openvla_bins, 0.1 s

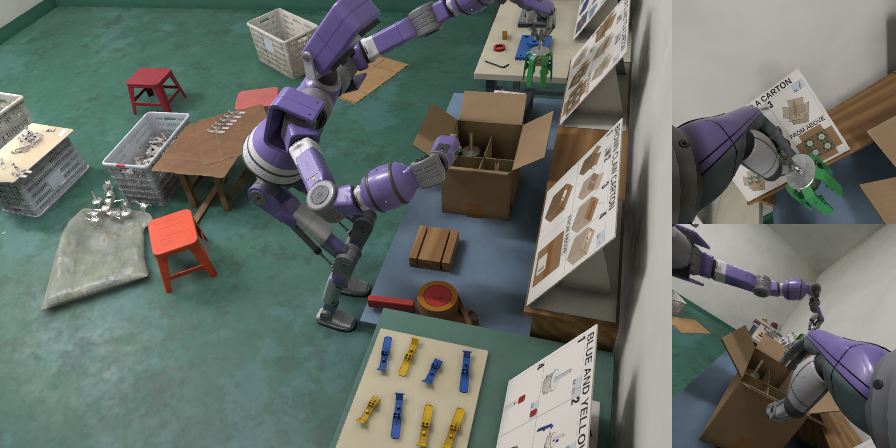R 310 -180 1670, 35 26 90, 29 -94 16, 62, tips 15 9 124, 24 85 125, 6 85 125, -10 41 66. L 630 -576 1839, 24 73 64, -93 -3 38, 1, tips 15 -36 124, 24 -53 125, 6 -51 125, -10 -43 56. Base. Camera 1326, -14 -73 -67

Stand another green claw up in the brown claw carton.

128 128 128 128 128 128 163 128 128 128 128 128 128 128 128 128 128 128 128 119 133 119 130 137 137 0 128 128 128 128 128 128 128 128 128 128 128 128 128 128 128
